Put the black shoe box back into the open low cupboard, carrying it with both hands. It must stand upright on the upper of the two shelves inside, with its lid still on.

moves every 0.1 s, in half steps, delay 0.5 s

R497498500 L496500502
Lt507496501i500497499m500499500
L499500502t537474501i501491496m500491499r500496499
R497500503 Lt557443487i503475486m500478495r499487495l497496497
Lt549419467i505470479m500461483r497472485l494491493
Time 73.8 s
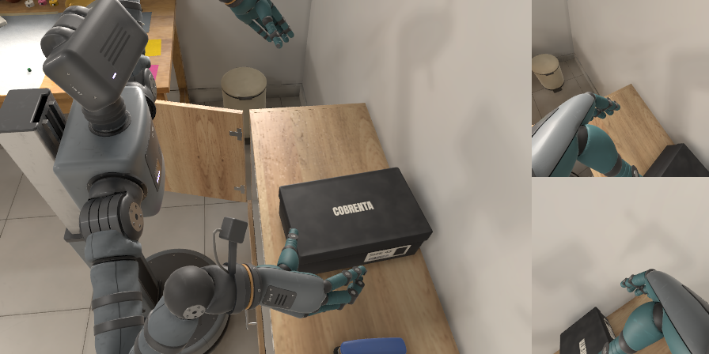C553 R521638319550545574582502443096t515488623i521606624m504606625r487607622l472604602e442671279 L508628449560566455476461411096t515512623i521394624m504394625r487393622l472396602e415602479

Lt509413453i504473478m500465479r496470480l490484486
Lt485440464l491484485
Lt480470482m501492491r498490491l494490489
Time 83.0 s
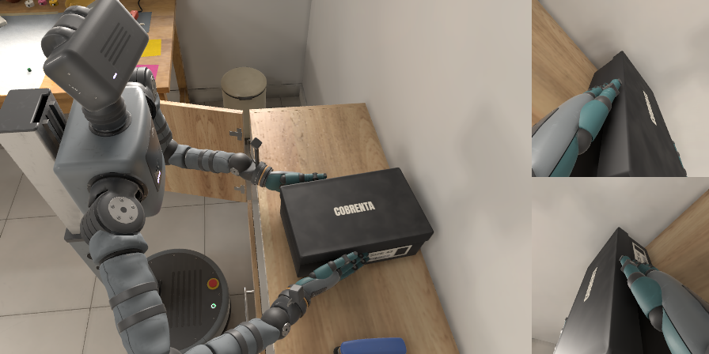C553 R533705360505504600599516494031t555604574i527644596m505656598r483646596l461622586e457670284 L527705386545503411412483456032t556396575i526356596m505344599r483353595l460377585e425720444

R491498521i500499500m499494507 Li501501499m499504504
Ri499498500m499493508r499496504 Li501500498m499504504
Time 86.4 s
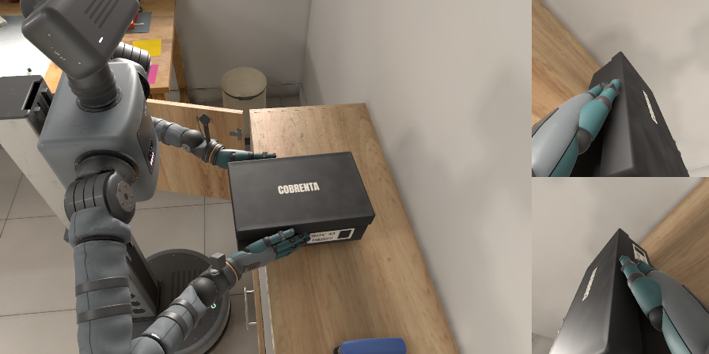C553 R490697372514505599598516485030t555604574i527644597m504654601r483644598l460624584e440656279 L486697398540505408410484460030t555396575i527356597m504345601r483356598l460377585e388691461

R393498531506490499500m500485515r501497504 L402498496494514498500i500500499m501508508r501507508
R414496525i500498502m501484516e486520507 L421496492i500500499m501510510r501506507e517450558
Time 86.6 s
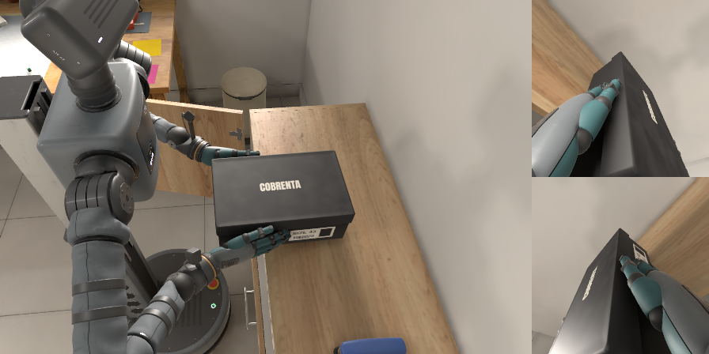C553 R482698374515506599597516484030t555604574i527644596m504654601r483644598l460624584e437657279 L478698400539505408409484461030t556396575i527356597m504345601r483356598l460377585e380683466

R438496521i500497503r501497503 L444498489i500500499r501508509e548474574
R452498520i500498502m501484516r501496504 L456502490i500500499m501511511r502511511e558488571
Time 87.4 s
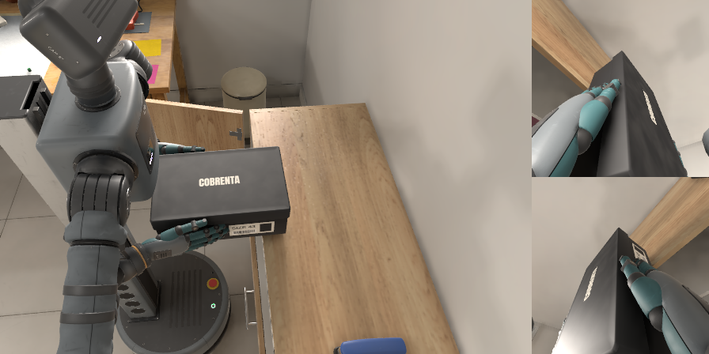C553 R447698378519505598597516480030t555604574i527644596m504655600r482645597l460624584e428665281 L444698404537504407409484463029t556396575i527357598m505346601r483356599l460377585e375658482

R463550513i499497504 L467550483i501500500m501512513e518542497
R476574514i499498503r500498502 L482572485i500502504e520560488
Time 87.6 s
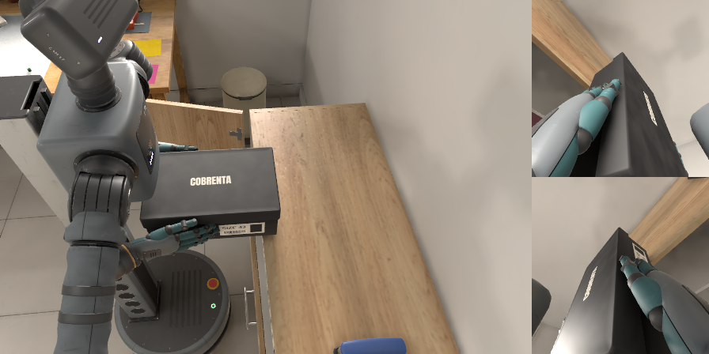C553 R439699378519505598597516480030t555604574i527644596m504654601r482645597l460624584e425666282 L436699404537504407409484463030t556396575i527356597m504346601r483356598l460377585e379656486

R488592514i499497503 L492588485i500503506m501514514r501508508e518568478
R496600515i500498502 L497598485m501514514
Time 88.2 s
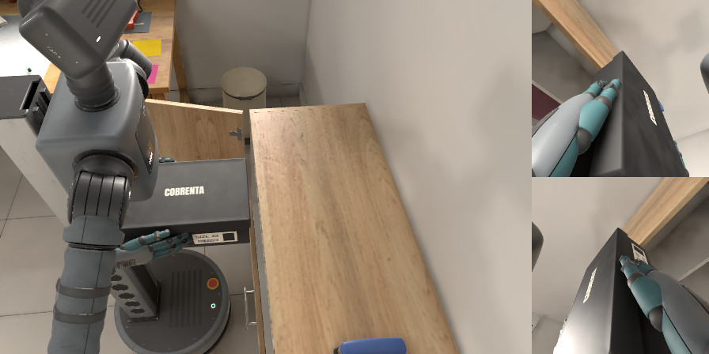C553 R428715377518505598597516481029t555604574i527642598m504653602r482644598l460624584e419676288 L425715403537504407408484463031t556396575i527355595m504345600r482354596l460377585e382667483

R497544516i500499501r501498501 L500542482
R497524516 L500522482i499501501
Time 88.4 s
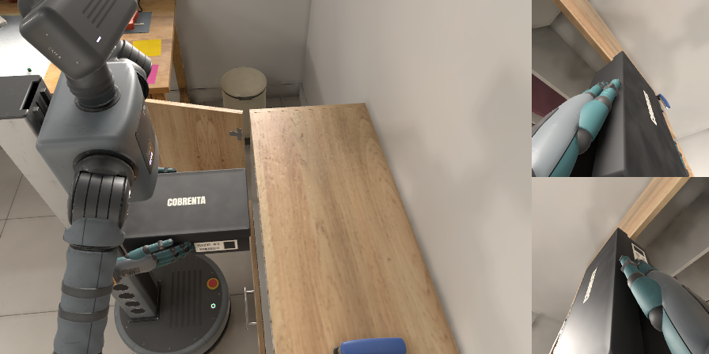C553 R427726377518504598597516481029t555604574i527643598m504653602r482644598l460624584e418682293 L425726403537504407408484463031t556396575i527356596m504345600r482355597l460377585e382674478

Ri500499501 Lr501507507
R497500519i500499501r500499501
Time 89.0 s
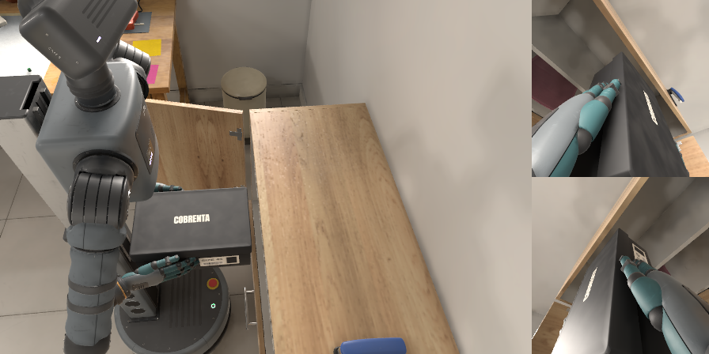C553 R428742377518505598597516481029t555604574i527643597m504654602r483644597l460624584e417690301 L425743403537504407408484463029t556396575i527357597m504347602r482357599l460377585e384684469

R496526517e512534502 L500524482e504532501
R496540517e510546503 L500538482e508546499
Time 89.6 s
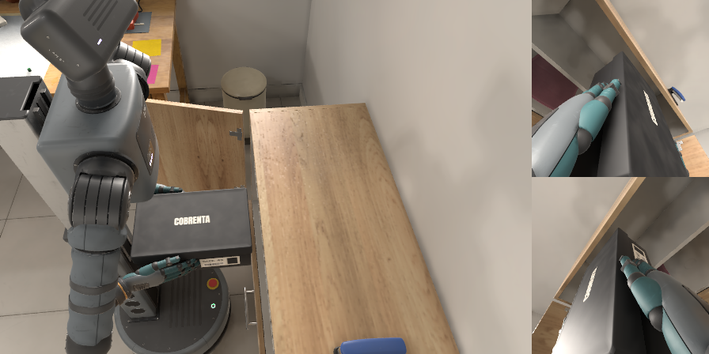C553 R428746377518505598597516481030t555604574i527644596m504654601r483645597l460624584e417693302 L425746403536504407408484463029t556396575i527357597m505347602r482357599l460377585e384687469

R493534518r500498501e510542501 L500532482m500513513r501504505e509544505
R494534516m500483515e510542501 L500532482i499500500e508542506
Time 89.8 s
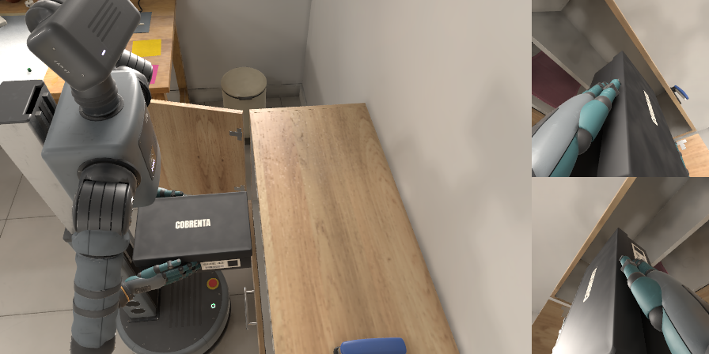C553 R428753377518505598597516481030t555604574i527643597m504654601r483645598l460624584e417698303 L425753403536504407408484464030t556396575i527357597m504346602r482356599l460377585e384692468

R496526517m500482515e511536493 L500524482r501504504e505536509
R496510517r501497503e509522492 L500508482i500501501m501514514r501505506e507522511
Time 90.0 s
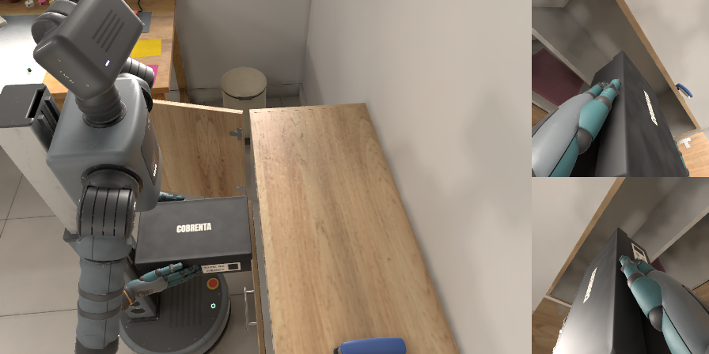C553 R428757377518505598597516481030t555604574i527643597m504654602r482645598l460624584e417703303 L425757403536504407408484464030t556396575i527356597m504346602r482356598l460377585e384697468

Lr502504504e508508506
Rm501481517r500498503 Lm501514513
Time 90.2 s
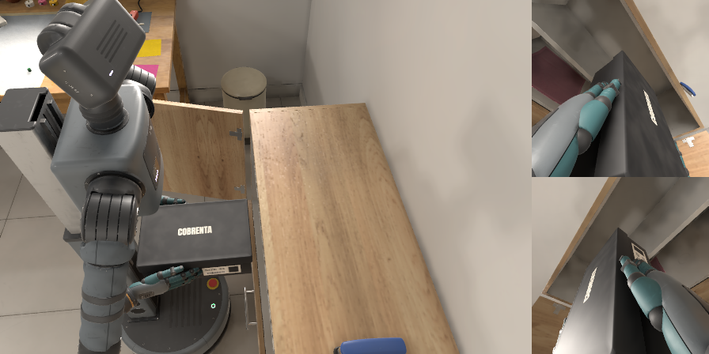C553 R428762377518505598597516482029t555604574i527643597m504654602r482644598l460624584e417707303 L425762403536504407408484464030t556396575i527356596m504346601r482355598l460377585e384701468

Rr500498503
Lr501504503
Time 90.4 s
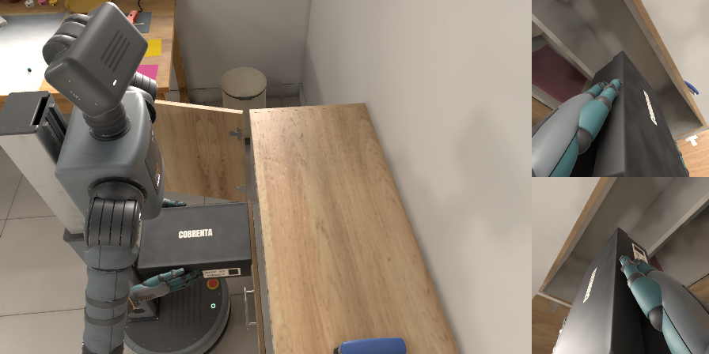C553 R428765377518505598597516481029t555604574i527643597m504653601r482644597l460624584e417711302 L425765403536504407408484464030t556396575i526356596m504346601r482356598l460377585e384705469

Rr500499502 Li500501501r501505504
R502498517i499499501r500499501 L505498481m501515514
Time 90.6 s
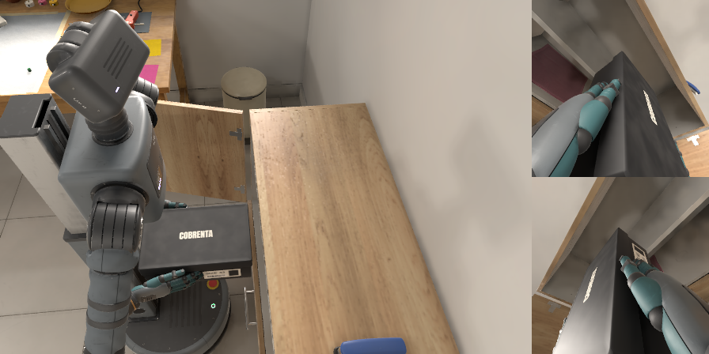C553 R428764377518505598597516481029t555604574i527643597m504653602r483644598l460624584e417712301 L425765403536504407408484464030t556396575i527356596m504346601r482355598l460377585e384706469

R512498520r500499501 L515496482r501506506
R530498520 L534496484
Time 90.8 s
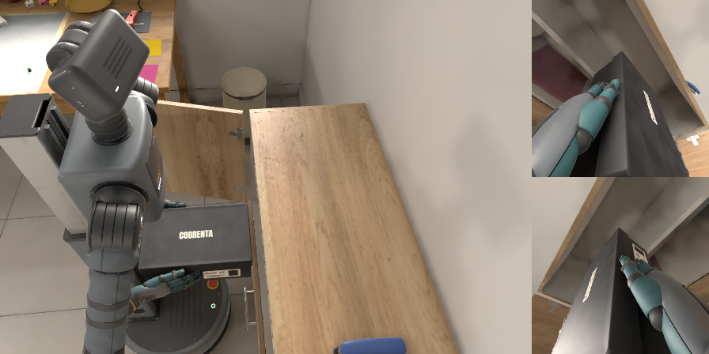C553 R428764377518505598597516481029t555604574i527643597m504653602r482644598l460624584e417712302 L425765403536504407408484463030t556396575i527356596m504346601r483355598l460377585e384706469

R552498522i500499501m500482517r500499501 L556496486i500501502
R573498525 L577496489
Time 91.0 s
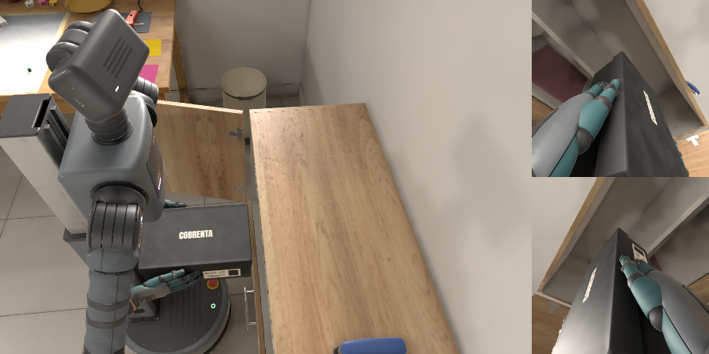C553 R428764377518505598597516481029t555604574i527643597m504653602r482644598l460624584e417712302 L425765403536504407408484463030t556396575i527356596m504346601r483356597l460377585e384706469

R590498526r500499501 L594496490m501515514
R600496526 L604496491i499500500
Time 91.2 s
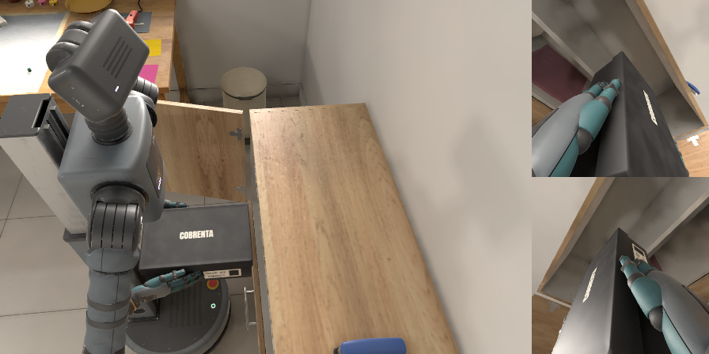C553 R429765377518505598597516481029t555604574i526643597m504653602r482644598l460624584e418712301 L427765403536504407408484463030t556396575i527356596m504346601r483356597l460377585e384706469

R603496526i500499502m501482517 L606496489
R603498526 L607496490
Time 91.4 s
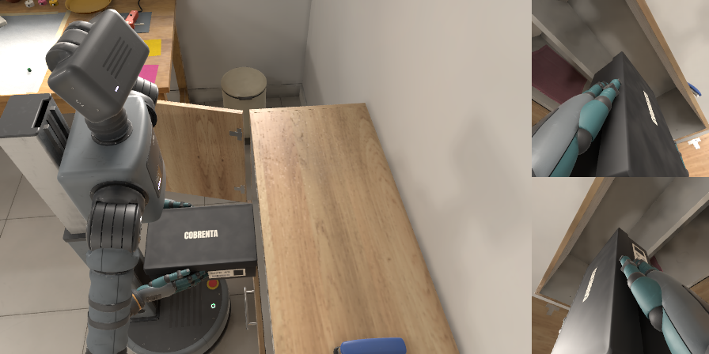C553 R435765378518505598597516481029t555604574i526643597m504654601r482645598l460624584e420711300 L432765404536504407408484463030t556396575i527356597m504346601r483356598l460377585e386706470

R602498528m501482517 L606496492496512499500r501505506
R600498526i501500500m501483516r501499502 L606496492i500501501
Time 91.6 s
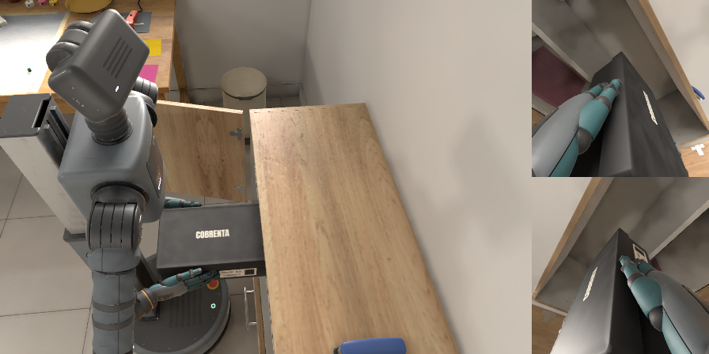C553 R445765378518505598597516481030t555604574i526644596m504654601r482645597l460624584e425711299 L443765405536504407408484464030t556396575i527356597m504346601r483356598l460377585e390708472

R600498526i500499501 L604496491i500499499m500516514
R602496528e565504523 L604496491i500500499r500504504
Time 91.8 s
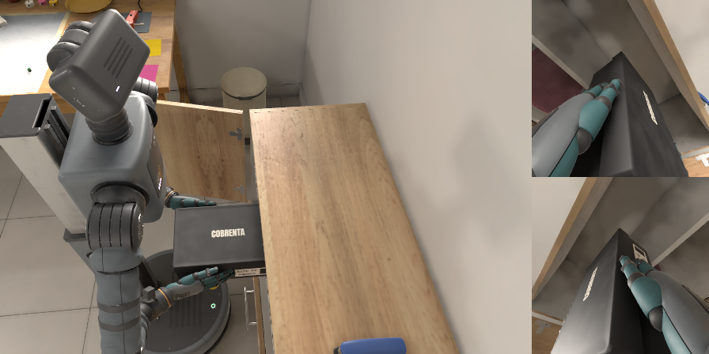C553 R460765379518505598597516482030t555604574i527644596m504654601r482645597l460624584e429711299 L457765406536504407408484464030t556396575i527356597m504346601r483356598l460377585e394710473

R599496528i500499500m501482516r500498502 L606496489i500501500r500503504
R599496528i500499501r500497503 L604494488m501516514r500502503
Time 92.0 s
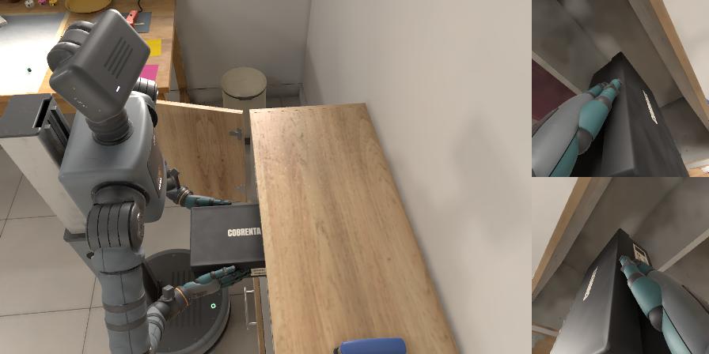C553 R472765380518505598597516482030t555604574i527644596m504654601r482645597l460624584e434711299 L469765407536504407408483464030t556396575i526356597m504346601r483356598l460377585e400712473

R596496528i500498502m501481516 L600494490m501516515
R588496529m500481516r500499501 L593494489r501502503
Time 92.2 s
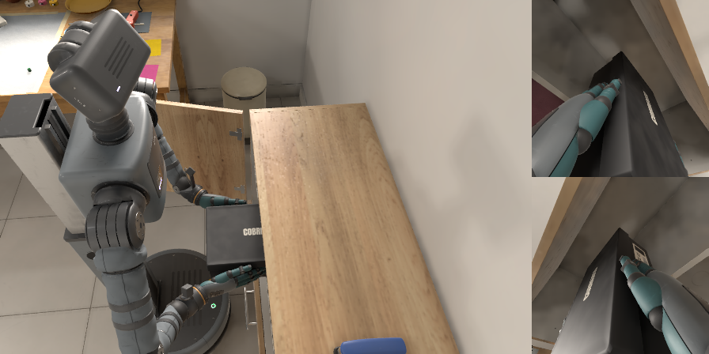C553 R483765381518505598597516482030t555604574i527644596m505655601r483646597l460624584e439711301 L481766408535504407408483465030t556396575i526356596m504347602r483357599l460377585e406714473

R576496527i500500501 L581494487r501501501
R564498527i500501499m500481516 L567496485m501515514r501502502
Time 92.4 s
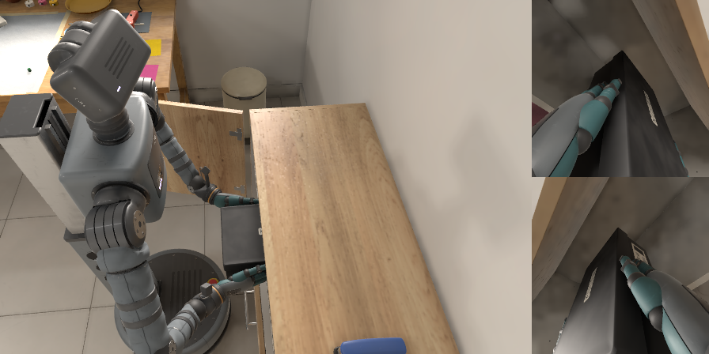C553 R495766382518505598597516482030t555604574i527644597m505654601r483645597l460624584e445711303 L493766409535504407408483465029t556396575i526357597m504347602r482356599l460377585e414716472

R548500527 L552498484r501502502
R534504525 L539502481
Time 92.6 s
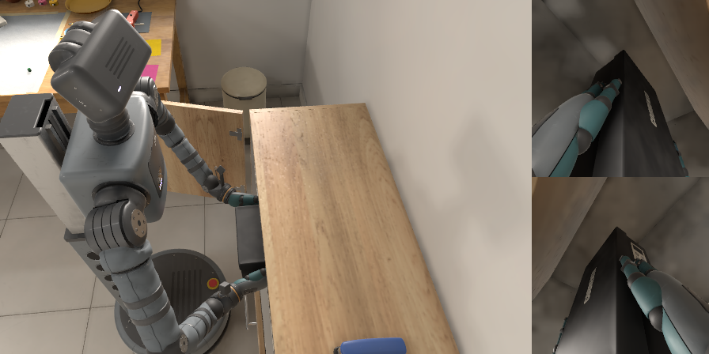C553 R504766383517505598597516482029t555604574i527643597m505653602r483645598l460624584e451712306 L501766410535504407408483465029t556396575i526357597m504347602r482356599l460377585e422717470

R522510524 L528506479r501501501
R512512523m500483515r500500499 L516508477r501501500
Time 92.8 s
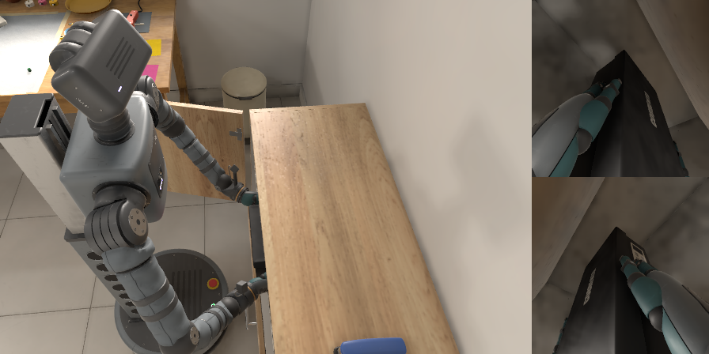C553 R515766384517505598597516482029t555604574i527643597m505652603r483644598l460624584e455712310 L512766411535504407408483465029t556396575i526357597m504347602r482356599l460377585e429718468

R501512524i500502497 L506508477m500513513r501501500
R494506523r500501499 L501504477r501500499
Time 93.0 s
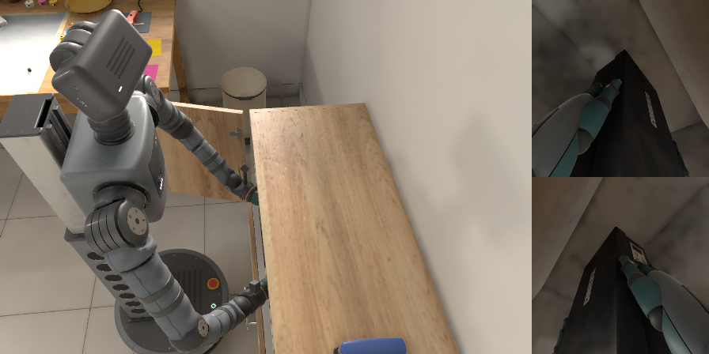C553 R520767384517505598597516482028t555604574i527642599m505652603r483644598l460624584e459712313 L517767412535504407408483464029t556396575i526357597m504347603r482357600l460377585e435718466

Ri500502496 Lr500500499
Ri500502496m499483515 Lr499500498
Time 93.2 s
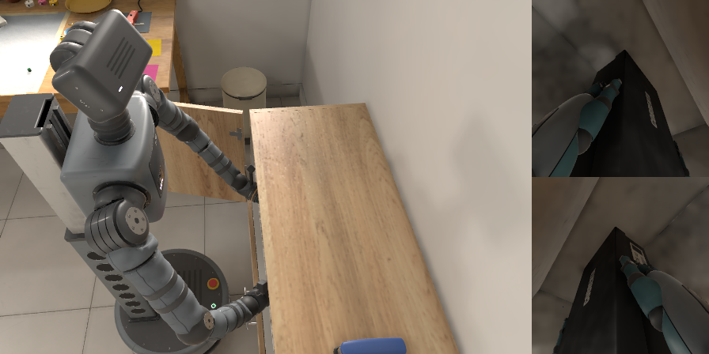C553 R523768384518505598597516482028t555604574i527642599m505652603r483644598l460624584e461713317 L520769412536504407408483464029t556396575i526357597m504348603r482357600l460377585e438718464

Ri500502496m498483515 Lm498514513r498499497
R491496521i500501496 Lr497498495
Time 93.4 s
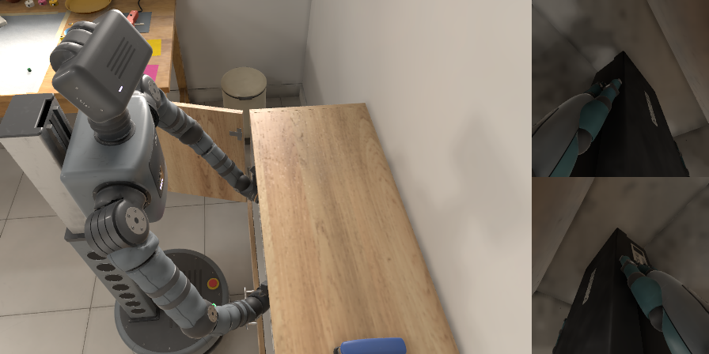C553 R525771385518505598597516482028t555604574i527642598m505652603r483644598l460624584e462714320 L522771412536504407408483464029t556396575i526357597m506348603r484357600l460377585e441718461

Ri499501495m498483515 Lm497514512r497497494
Ri500501498 Lr498497494
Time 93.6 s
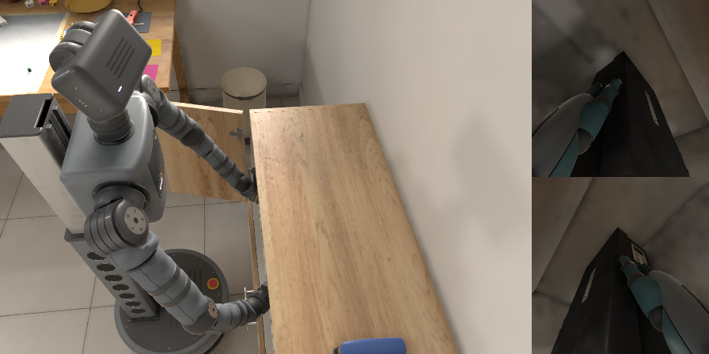C553 R525771385518505598597516482028t555604574i527643598m506652603r482645597l460624584e462714321 L522771412536504407408484464029t556396575i526357597m506348604r484357600l460377585e441719460

R492496516i500499502m497484515 L497494482m497514512r500499499
R496494507 L499494492m497513511r501501502
R502494491i500499502 L499494510m497512511
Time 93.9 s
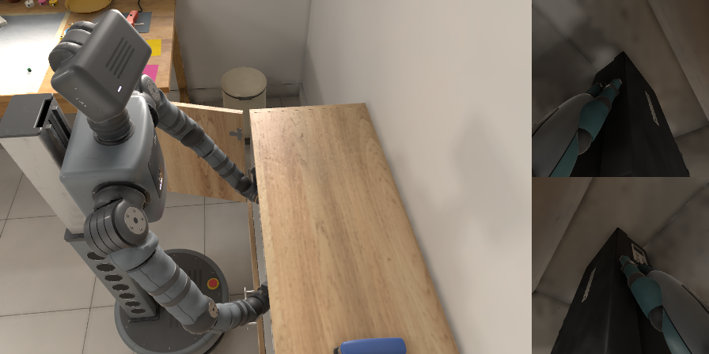C553 R525771385518505598597516482029t555604574i527644597m506653603r482645597l460624584e462714321 L522771412536504407408484464029t556396575i526357597m506348604r483356599l460377585e441719460

R508494468m497486513 L502492533m497511510
R489492457m497490508 L481490539m498510508r500500501
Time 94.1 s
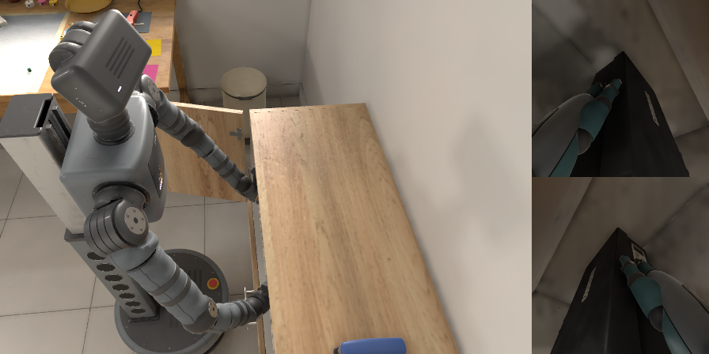C553 R525771385518505598597516482029t555604574i527643595m506653603r482645597l460624584e462714321 L522771412536504407408484464029t556396575i526357597m506347603r482355596l460377585e442719460

R445488460m498497502 L439488530m499507505
R409486468m501511490 L406486513m501493494
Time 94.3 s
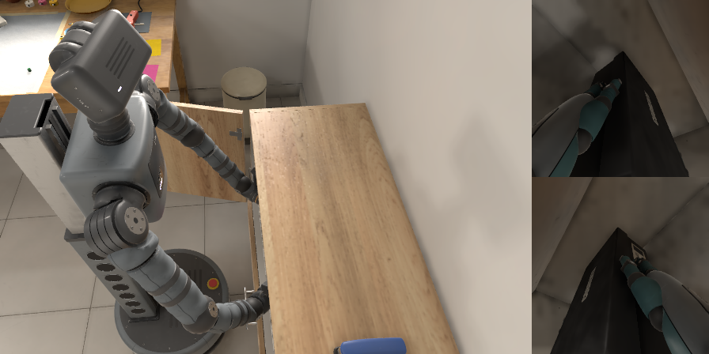C553 R525771384517505598597516482028t555604574i527643597m505651605r482645597l460624584e462714321 L523771413535503406408484465028t556396575i526357597m505349604r482354596l460377585e442718460

R397486480m502515487 L396486499m502489491
R399488486m502512488 L399488494m502489491
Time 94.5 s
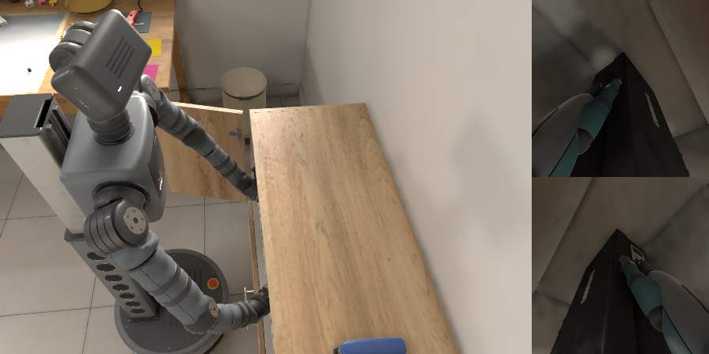C553 R526771381515504599597516484024t555604574i527643597m504642614r482645597l460624584e463713321 L523770416533503406407484467025t556396575i526357597m503356611r482355597l460377585e444717461

R400488489 L400490492m501493493
R400488489m501500499 L398488491
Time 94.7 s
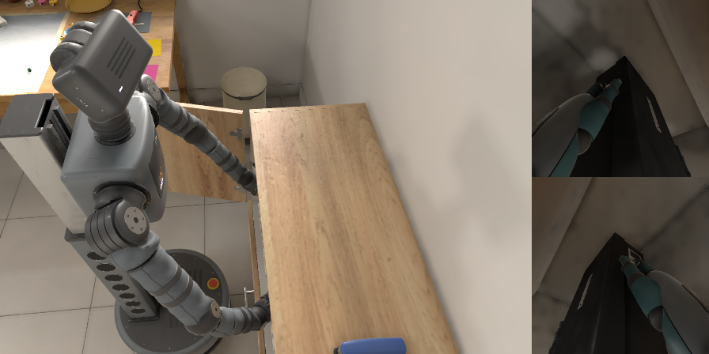C553 R521770376513504599598517486022t555604574i527643597m502638616r482645597l460624584e461711314 L517769420532502405407483468022t556396575i526357597m502361615r482355597l460377585e439716467

R400488489m500499500 L398488491
R400490489m500503496e464490475 L398490491m500499499
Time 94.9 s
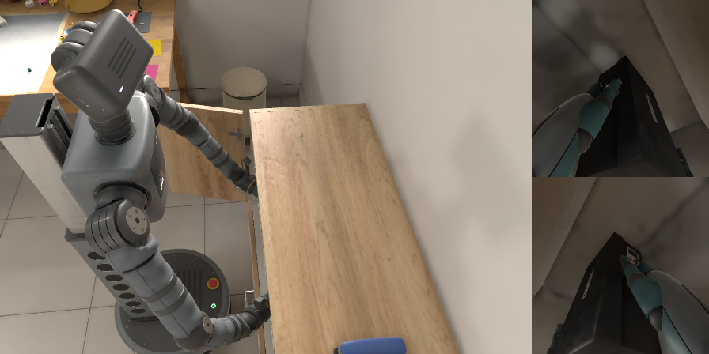C553 R513768374513504599598517486025t555604574i527643597m503645611r482645597l460624584e455710306 L508768420532502405407483469024t556396575i526357597m503357611r482355597l460377585e429715473

R400490489e467490480 L400490492
R407490490 L407490493
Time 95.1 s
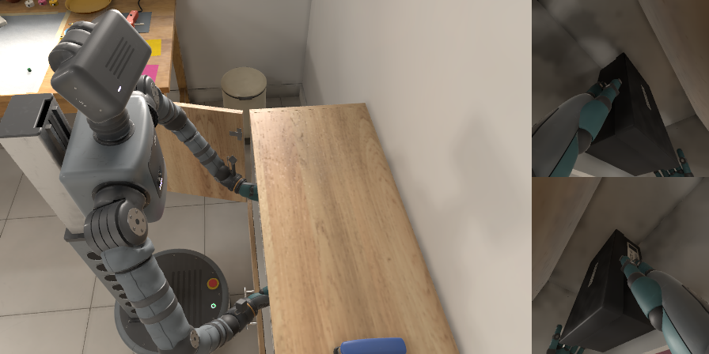C553 R502767373513504599598517486029t555604574i527643597m504652604r482645597l460624584e450708301 L497767420532502405407483468028t556396575i526357597m504350605r482355597l460377585e421713476

R420492493 L420490493
R440494494 L440494494
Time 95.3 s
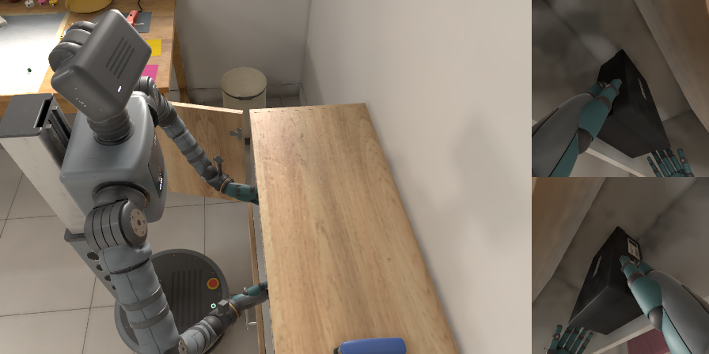C553 R488765371513504599598517486027t555604574i527643597m504649607r482645597l460624584e444707298 L483765418532502405407483468029t556396575i526357597m504347602r482355597l460377585e413711478

R461496496 L461496496
R478498498 L478498498
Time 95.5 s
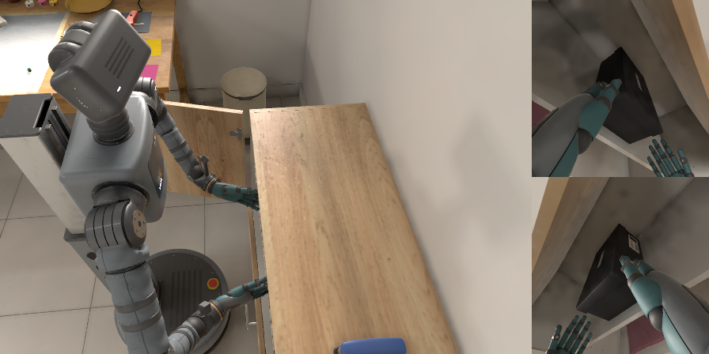C553 R477764370513504599598517486027t555604574i527643597m504650607r482645597l460624584e441706295 L472764417532502405407483469029t556396575i526357597m504347602r482355597l460377585e407709480

hold
hold
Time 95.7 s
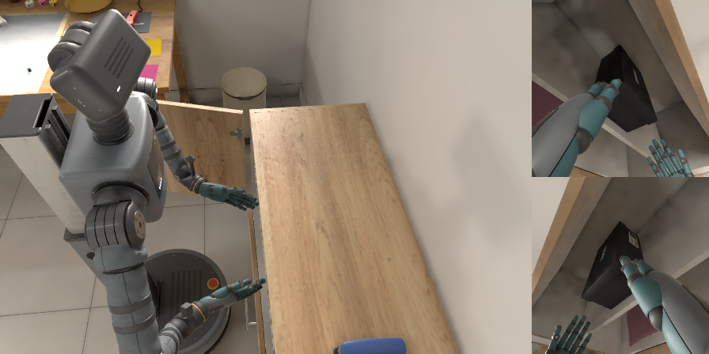C553 R469764369513504599598517486028t555604574i527643597m504650606r482645597l460624584e437705294 L465764417532502405407483468029t556396575i526357597m504347602r482355597l460377585e402707480

hold
hold
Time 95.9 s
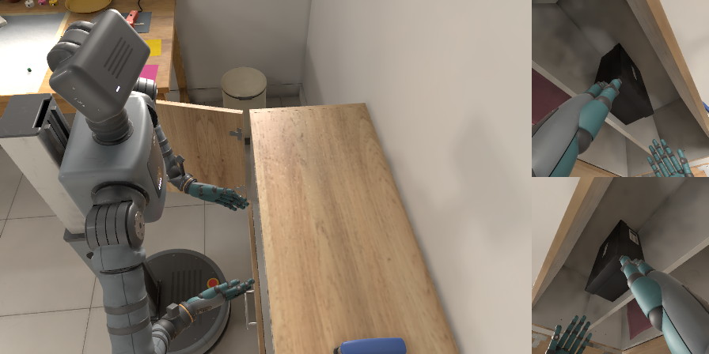C553 R464763369513504599598517486028t555604574i527643597m504650606r482645597l460624584e435705293 L459763416532502405407483468029t556396575i526357597m504347602r482355597l460377585e400706481

hold
R500502500 L501502498
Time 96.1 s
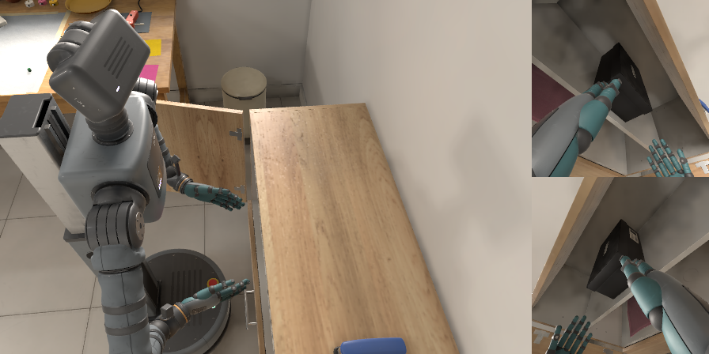C553 R462763369513503599598517487028t555604574i527643597m504650606r482645597l460624584e435705293 L457763416531502405406483469029t556396575i526357597m504347602r482355597l460377585e400705481

hold
hold
hold
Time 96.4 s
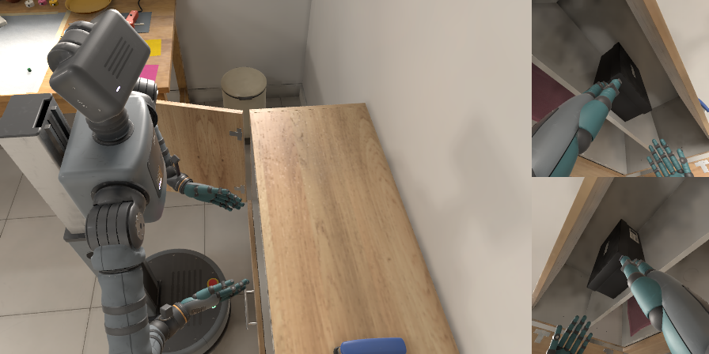C553 R462763369513503599598517487028t555604574i527643597m504650606r482645597l460624584e435705293 L457763416531502405406483469029t556396575i526357597m504347602r482355597l460377585e400705481

hold
Rm500499500
Rm500503496
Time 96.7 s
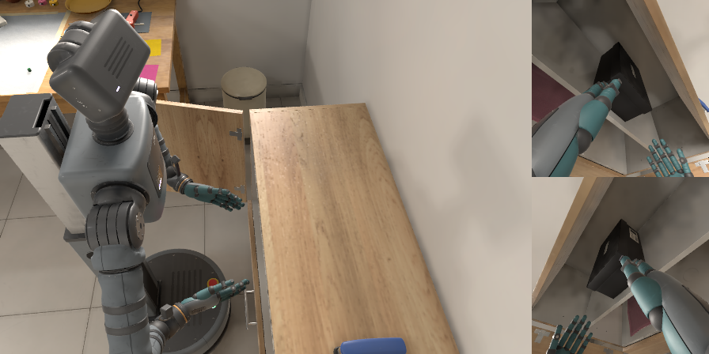C553 R462763369513503599598517487028t555604574i527643597m504650606r482645597l460624584e435705293 L458763416531502405406483469029t556396575i526357597m504347602r482355597l460377585e400706480

hold
hold
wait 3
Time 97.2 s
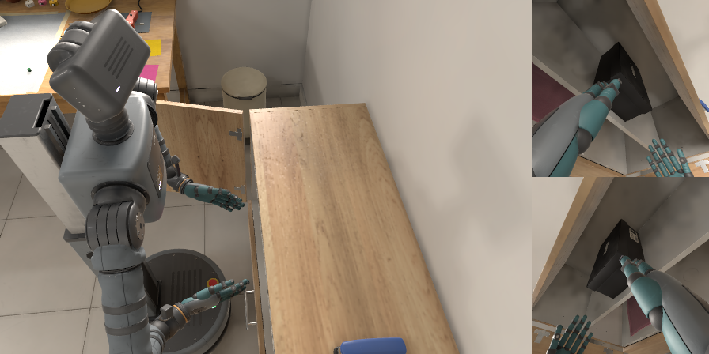C553 R462763369513503599598517487027t555604574i527643597m504648608r482645597l460624584e435705293 L458763416531502405406483469029t556396575i526357597m504347602r482355597l460377585e400706480

hold
hold
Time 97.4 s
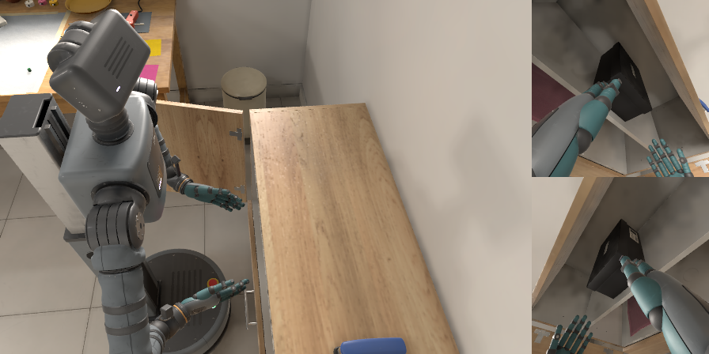C553 R462763369513503599598517487027t555604574i527643597m504650607r482645597l460624584e435705293 L458763416531502405406483469029t556396575i526357597m504347602r482355597l460377585e400706480

hold
hold
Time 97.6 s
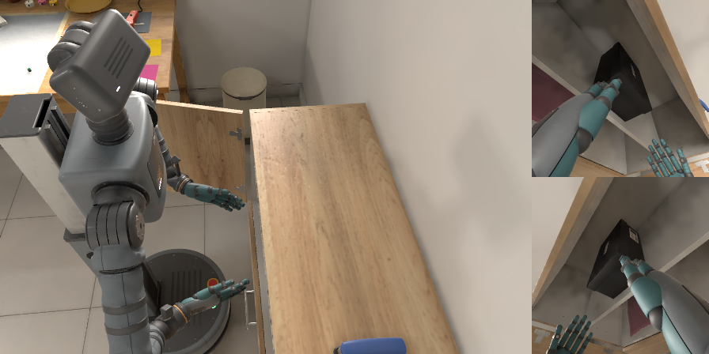C553 R462763369513503599598517487028t555604574i527643597m504650607r482645597l460624584e435705293 L458763416531502405406483469029t556396575i526357597m504347602r482355597l460377585e400706480

hold
hold
